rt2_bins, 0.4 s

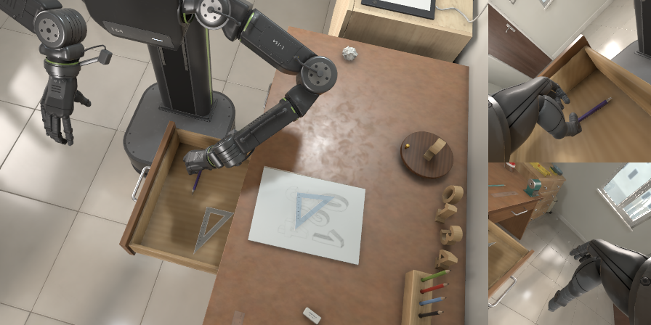R 473 20 402, 0 0 -100, 100 0 0, 81, tips 13 -10 103, 18 89 104, 3 90 105, -11 90 102, -24 88 86. L 360 234 60, 0 0 -100, -5 100 0, 11, tips 15 -22 91, 14 -56 92, 5 -36 62, -9 -34 55, -18 -33 50. Camera 817 455 1142, -42 -8 -90, -26 97 4

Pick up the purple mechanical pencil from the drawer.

0 128 128 128 128 128 128 0 128 128 128 128 128 128 128 128 128 128 128 128 128 128 128 128 125 114 129 128 123 220 128 128 128 128 128 128 128 128 128 128 128 128 128 128 128
